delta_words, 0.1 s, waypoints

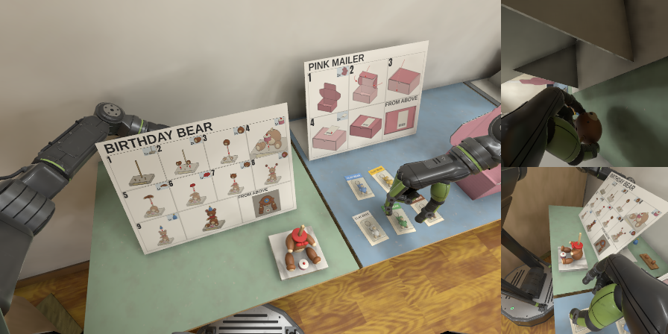R 324 463 222, -11 91 -41, -97 0 26, 28, tips 15 17 125, 15 77 125, 7 43 74, -10 41 66, -21 39 59. L -207 571 495, 35 77 54, -84 0 54, 30, tips 15 -16 124, 15 -79 125, 6 -44 65, -10 -41 58, -21 -40 52. Base. Head 0 53. Camera 627, 0 80 60, 100 0 0

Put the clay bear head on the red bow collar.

R right 0 open 1t500500500i500501500m500500500r500500499l500500500 L right 1 up 1 ccw 1 close 14t500485498i501515498m500499499r499499498l500499499 B500500500 E502500
